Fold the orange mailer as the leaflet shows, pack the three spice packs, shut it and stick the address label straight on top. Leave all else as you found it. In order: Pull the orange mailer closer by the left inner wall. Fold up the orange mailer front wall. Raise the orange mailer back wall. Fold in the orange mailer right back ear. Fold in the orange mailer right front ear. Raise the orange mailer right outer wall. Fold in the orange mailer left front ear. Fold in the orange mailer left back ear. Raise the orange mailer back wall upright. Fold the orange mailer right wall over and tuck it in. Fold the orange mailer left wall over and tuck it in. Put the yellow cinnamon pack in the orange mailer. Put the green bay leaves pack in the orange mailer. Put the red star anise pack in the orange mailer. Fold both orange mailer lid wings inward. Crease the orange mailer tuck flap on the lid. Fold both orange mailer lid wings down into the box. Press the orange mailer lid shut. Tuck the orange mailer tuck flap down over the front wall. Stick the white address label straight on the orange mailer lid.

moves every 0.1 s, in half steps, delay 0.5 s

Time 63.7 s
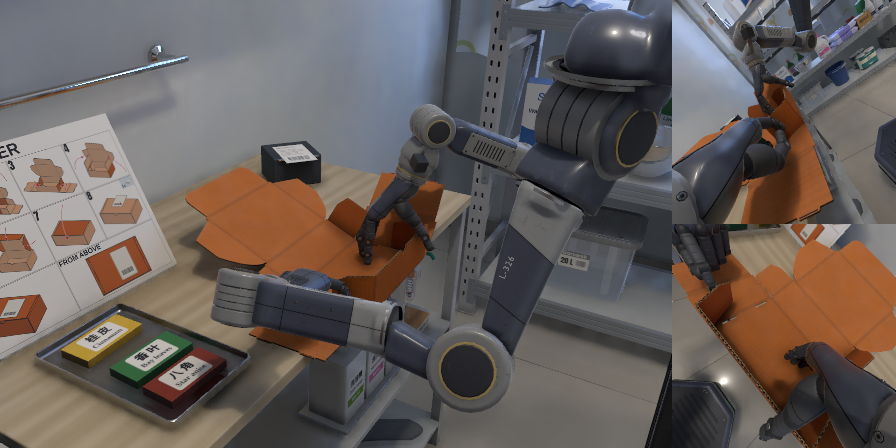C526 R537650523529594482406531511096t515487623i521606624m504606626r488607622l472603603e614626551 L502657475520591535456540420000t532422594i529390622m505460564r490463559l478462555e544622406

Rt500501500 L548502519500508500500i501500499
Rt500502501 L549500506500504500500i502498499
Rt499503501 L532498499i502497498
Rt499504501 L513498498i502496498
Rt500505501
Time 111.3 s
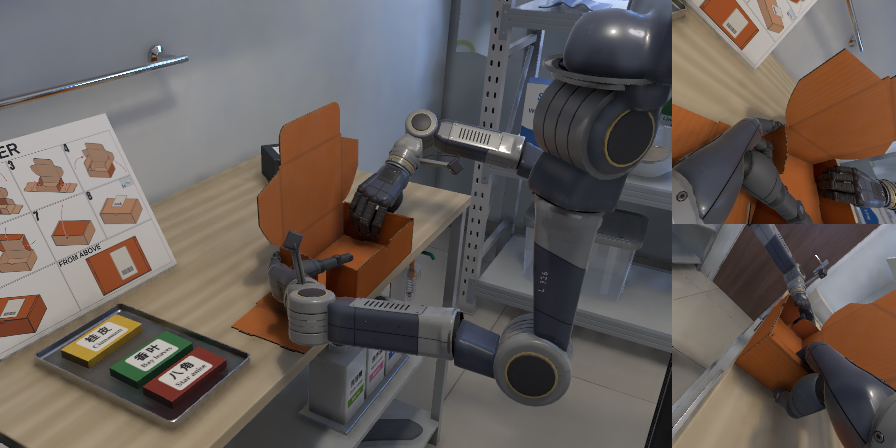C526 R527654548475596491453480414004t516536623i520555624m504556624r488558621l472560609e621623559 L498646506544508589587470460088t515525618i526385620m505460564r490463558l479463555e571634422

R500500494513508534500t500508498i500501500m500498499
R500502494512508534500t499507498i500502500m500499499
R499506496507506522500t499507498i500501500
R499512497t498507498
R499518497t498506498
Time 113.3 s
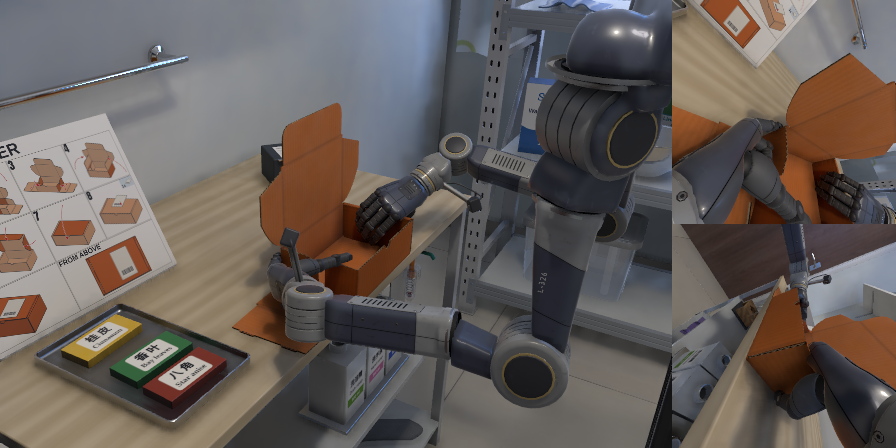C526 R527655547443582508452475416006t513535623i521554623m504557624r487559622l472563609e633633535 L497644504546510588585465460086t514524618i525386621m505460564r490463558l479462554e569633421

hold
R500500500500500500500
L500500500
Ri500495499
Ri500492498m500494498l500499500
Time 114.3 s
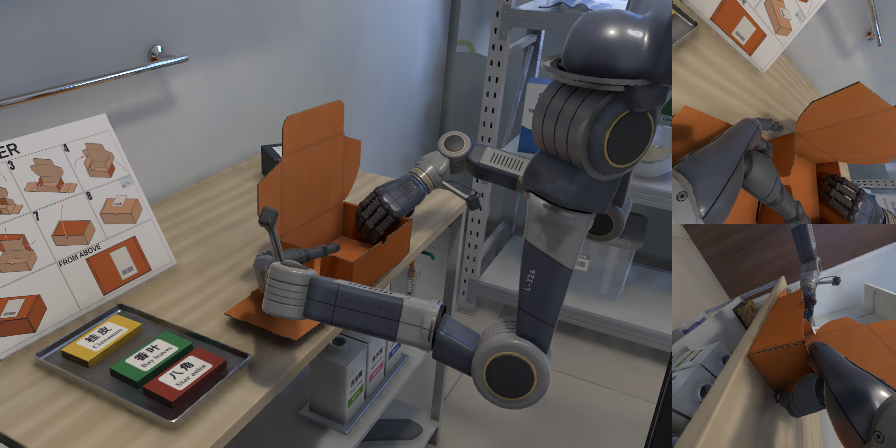C526 R526655548443582508452475416005t514536623i520555624m504557625r488559622l472563609e633633536 L493640500548515587583459462085t514524618i525388621m505460564r490463558l479462554e564632418

R503512497 L488484438486504523500
R512512491 L492486432484506528500
R527512482502496505500 L496488433483506530500
R536510476502494505500 L506490441485506531500
R538510477503494503500l501498499 L519492452488506530500
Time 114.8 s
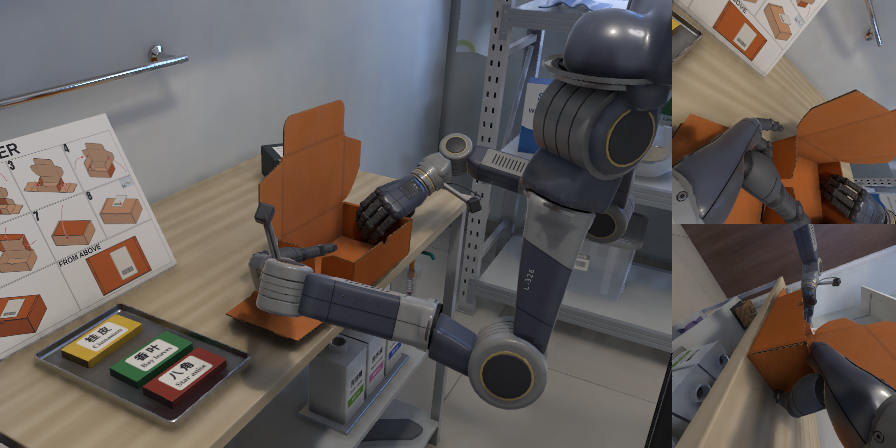C526 R526655547441580507453473416005t514535623i521554624m504556625r488559622l472562610e633633534 L491639497548519585583460462085t514524618i525388621m505460564r490463558l479462554e562632417

R527510484 L526496461489506530500
L531498466489508532500
R506512496501498503500 L534498469489508532500
Ri499492497m501494497l501499500 L535498468491508531500
L533498467491508531500
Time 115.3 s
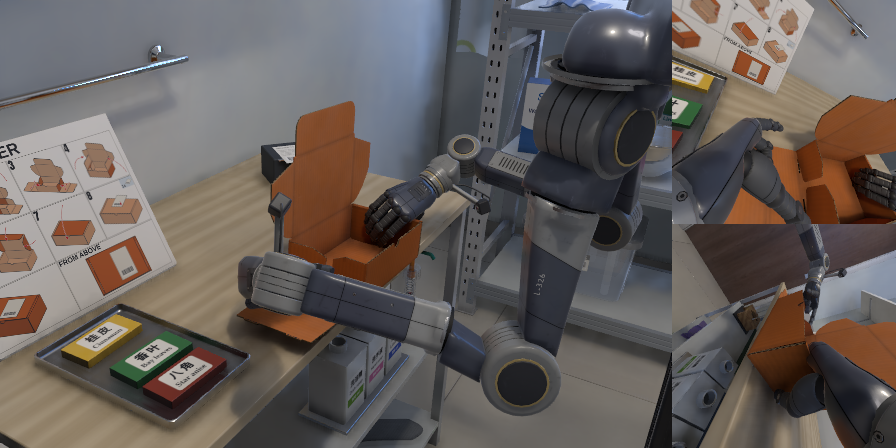C526 R531655544441581506455473415005t513536623i521554624m504556625r488559622l472562610e634634528 L490637479543544579590478463086t514524618i525387621m505460564r490463558l479462554e564632415

L533500467489508530500
L535500468489508532500
L535498468489506532500
L533500467491506531500
L533500467491508531500
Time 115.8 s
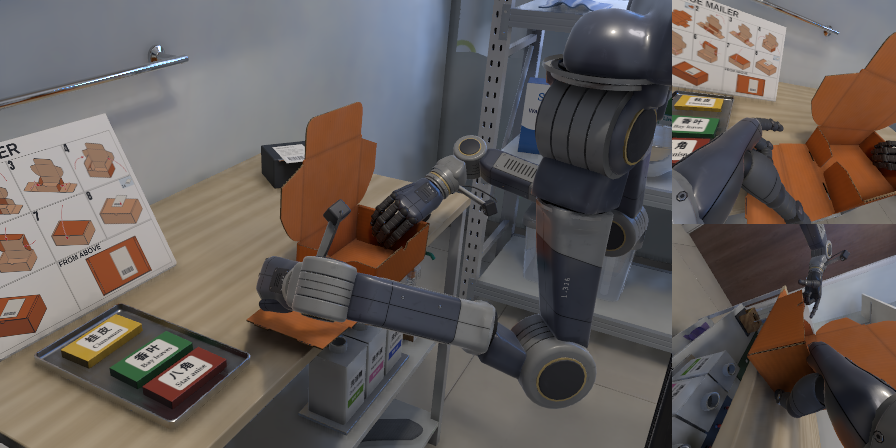C526 R534655543441580506456474414005t513536623i521554624m504556625r488559622l472562609e634634523 L498637469531563571591503458086t514524618i525387621m505460564r490463558l479462554e576634422

L535500468489508530500
L535500468489508530500
L535500468489508530500e512490544
L533500467489508532500e511490540
L533502467491508533500e514492528
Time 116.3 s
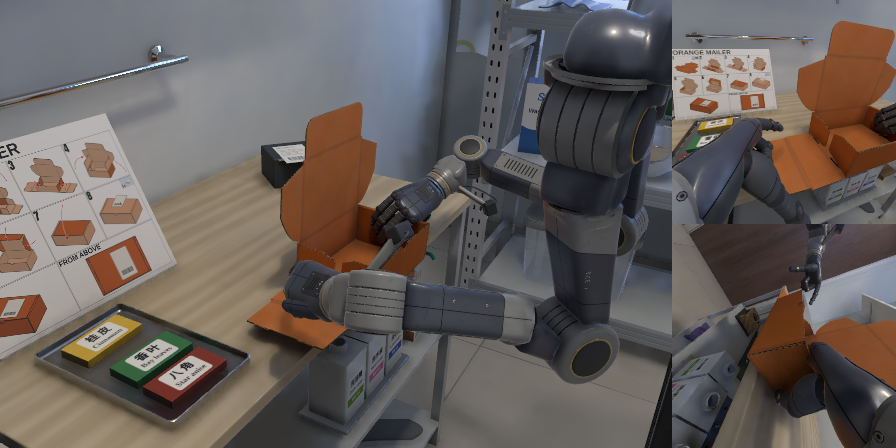C526 R534655543441580506456474414005t513536623i520554624m505556625r488559622l473562609e634634523 L507638458512577562582528451086t514524618i525387621m505460564r490463558l479462554e588633436

L535502468491508531500e514492522
L525502477493504521500
L510500491
hold
L500500500500502500500
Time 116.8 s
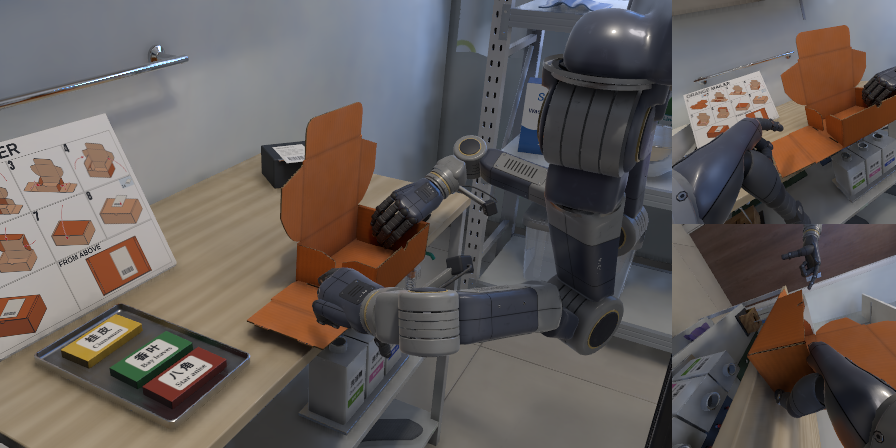C526 R534655543441580506456474414005t513536623i520554624m505556625r488559622l473562609e634634523 L514638450493583555569544443086t514524618i525387621m505460564r490463558l479462554e592631446

Rt505519493i500491496r500498500
hold
Lm500500501
Lt501497502i499502502m500503514r500502505l501501502
Lt501492504i497505503m499484546r499498536l502504518
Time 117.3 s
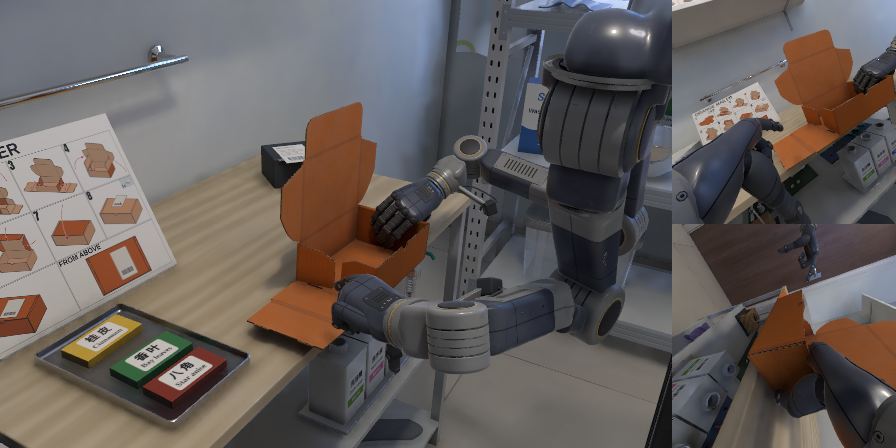C526 R534655543441580506456474414005t513536623i520554624m505556625r488559622l473562609e634634523 L518638445484584552562550439086t514524618i525387621m505460564r490463558l479462554e593630449

Lt501490504i496506503m499456557r497466560l499489545
Lt501492503i497505502m499436540r497435553l493453550
Lm499450514r498440525l491432526
L503498499m500475501l495451502
Lm500491499r500485497l499477492
R502500501500500500500 Ll500492496
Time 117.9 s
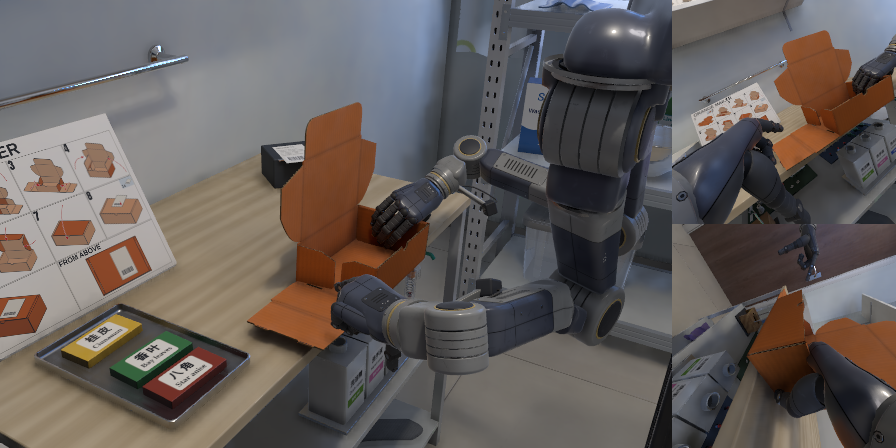C526 R534655543441580506456474414005t513535623i521554624m505556625r488559622l473562609e634634523 L518638445484584552561550439080t514519621i523391623m505456599r490466583l481467567e593630449

Ll500495498
Lm500499500r500498500
hold
R501500498
R503500499500500500500
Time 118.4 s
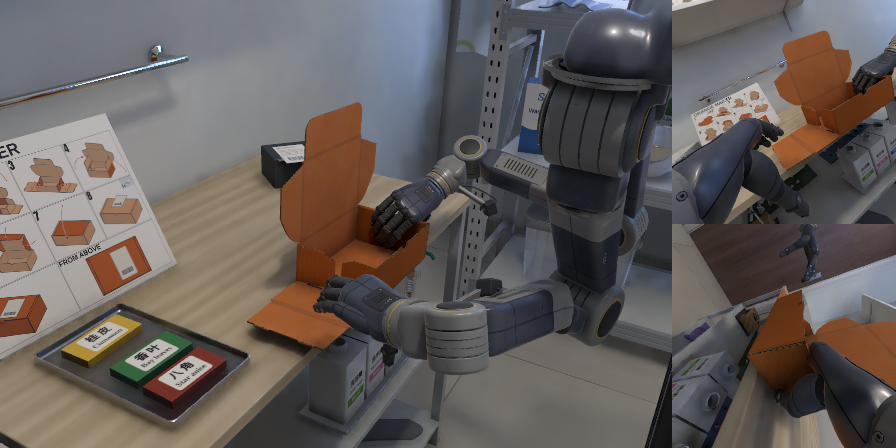C526 R534655543441581506456474414005t513535623i521554624m505556625r488559622l473562609e634634524 L518638445484584552561550439096t515512623i521394624m504395625r487396622l472399604e593630449

hold
Rt504519493i499490496r500497499l499500500
hold
R503498499500500500500
Rl500499500
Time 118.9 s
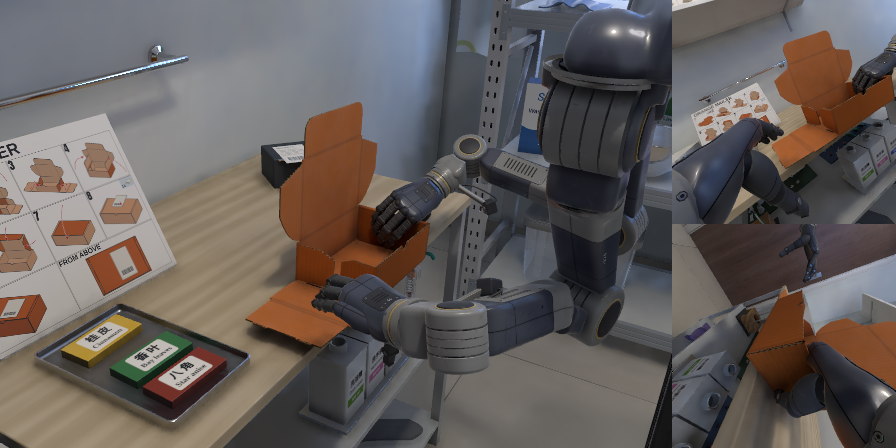C526 R534655543441581506456474414005t514535624i521554624m505556625r488558622l473562609e634634524 L518638445484584552561550439096t515512623i521394624m504394625r487393622l472396603e593630449

R500500500
hold
Rt502513496i500493497m500496498r500498500 L503504499501498503500t500490501i500505501m500505500r500505500l500504502
Rt501504499i500498499m500499499r500499500 L505522498502494511500t500483501i500512501m500512500r500512500l500509505
Rt500499500i500501500m500501500r500501500l500501500 L506542494505490521500t500485501i500514501m500512500r500512500l500510505
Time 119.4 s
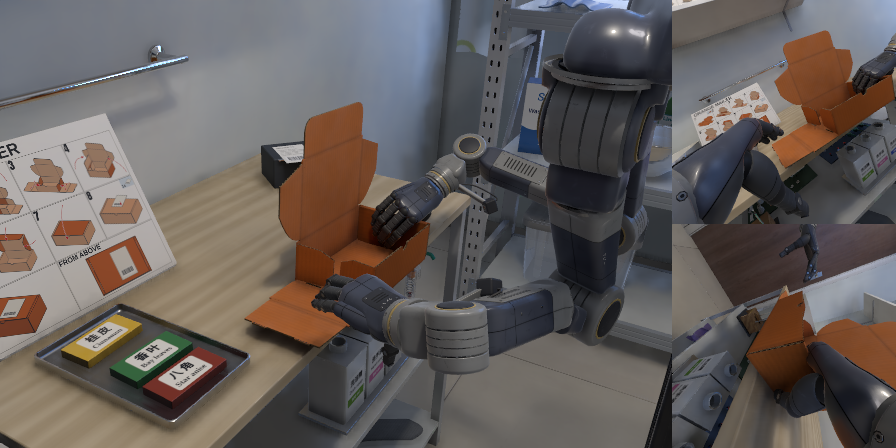C526 R534655543442581506456475414005t514535624i520554624m505556625r487558622l472562609e634634524 L518638445484584552561550439096t515512623i521394624m504394625r487393622l472396603e593630449

Rt500498500i500502500m500503500r500503500l500503500 L509550493506486525500t500494500i500511500m500512500r500511500l500509503e526480535
R500498500500500500500t500497500i500504500m500504500r500504500l500504500 L511550493506486525500t500497500i500499500m500501500l500504501
R497490497505500491500t500496500i500505500m500505500r500505500l500505500 L510548495506486525500t500487500i500503500m500503500r500506500l500502501
R490482492507500479500t501487500i500514501m500513500r500511499l500509500 L508548494504486525500t500497500m500504500r500503500
R489484490508500471500t501481500i500521501m500519500r500516499l500516500 L508550494504488525500i500503500r500502500e507494509
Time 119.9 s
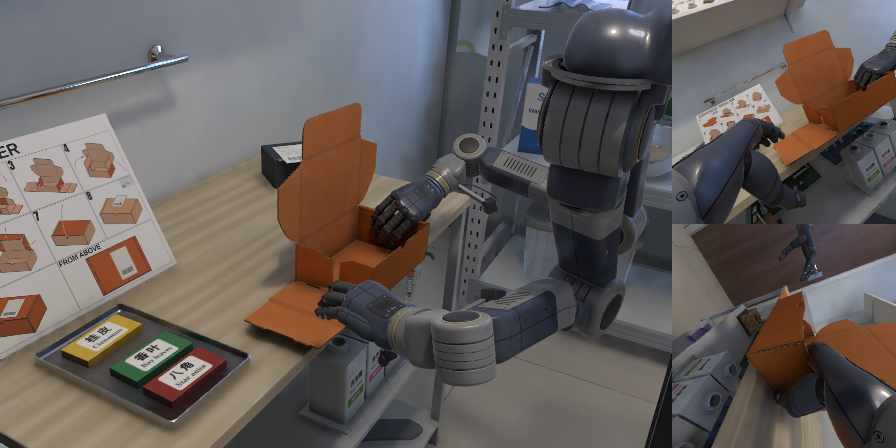C526 R534655543442581506456475414006t514534624i520555624m505556625r487558622l472561609e634634524 L518642445477582553560555442081t515499624i521404626m504402625r487402622l472404606e595629451

R492490487507500467500t501476500i500525501m500521501r500521500l499521500 L506546494505488523500t500499500m500501500r500501500e510498497
R493492485506500464500t500479500i500523500m499522500r500524500l500519498 L506526496504492514500t500502500i500502500m500502500e508498496
R493494485506500464500t500487500m499516500r500516500
R493496485506500464500i501507500r500509499l501506498
R495496485507500467500
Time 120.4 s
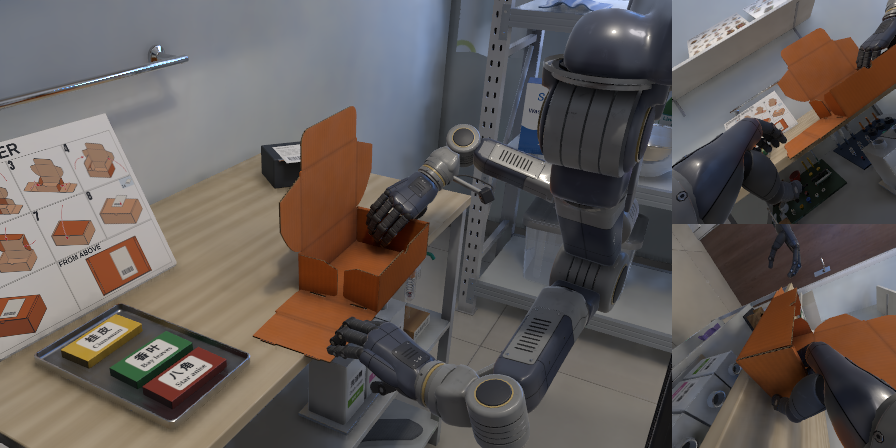C526 R532652542455589510453485413036t514520624i520571625m505571625r487571622l472574610e632633536 L519656443449568552550573454063t515491624i521412626m504412625r487412622l473411609e599624460

R494500487506500470500r500501500
R495508490504500476500 L501500498
R498516493502500488500
R501520496
R503514499500500500500
